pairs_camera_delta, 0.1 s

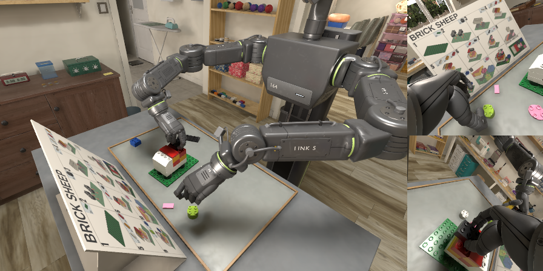R -93 26 689, -1 81 58, 79 36 -49, 26, tips 13 19 104, 20 58 105, 6 57 105, -8 35 47, -18 35 42. L -27 146 526, -16 63 76, 86 -29 43, 27, tips 13 -12 91, 13 -67 92, 6 -36 62, -9 -34 55, -18 -32 50. Base. Camera 535, 1 -81 -59

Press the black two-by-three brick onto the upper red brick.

R: position x=+0 y=+0 z=+0 rotation rx=+0.3 ry=+0.0 rz=+0.0 grip=-12 thumb thumb_x=+0 thumb_y=+0 thumb_z=+0 index index_x=+0 index_y=+1 index_z=+1 middle middle_x=+0 middle_y=+1 middle_z=+1 ring ring_x=+0 ring_y=+0 ring_z=+0 little little_x=+0 little_y=+0 little_z=+0 | L: position x=-1 y=+1 z=+0 rotation rx=+0.0 ry=+0.1 rz=-0.1 index index_x=+0 index_y=+0 index_z=+0 middle middle_x=+0 middle_y=+0 middle_z=+0 ring ring_x=+0 ring_y=+0 ring_z=+0 little little_x=+1 little_y=+0 little_z=-1 | base forward=+0 left=+0 turn_left=+0.0
